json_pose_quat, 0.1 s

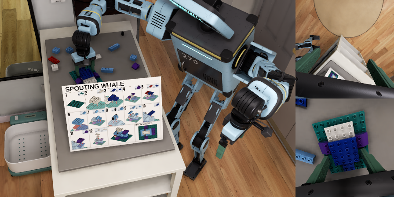R 447 -467 69, -1 0 -100, 94 -33 -1, 72. L 583 395 380, 0 0 -100, 100 -10 0, 110. Base. Camera 1285 542 1296, -55 -39 -74, -63 77 6
{"right": {"position": [0.447, -0.467, 0.069], "rotation": [0.003, -0.817, -0.577, 0.003], "gripper": 0.072}, "left": {"position": [0.583, 0.395, 0.380], "rotation": [0.000, 0.741, 0.672, -0.001], "gripper": 0.110}, "base": [0.000, 0.000, 0.000]}

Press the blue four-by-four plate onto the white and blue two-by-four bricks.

{"right": {"position": [0.449, -0.462, 0.072], "rotation": [0.000, -0.816, -0.577, 0.007], "gripper": 0.032}, "left": {"position": [0.583, 0.396, 0.380]}}
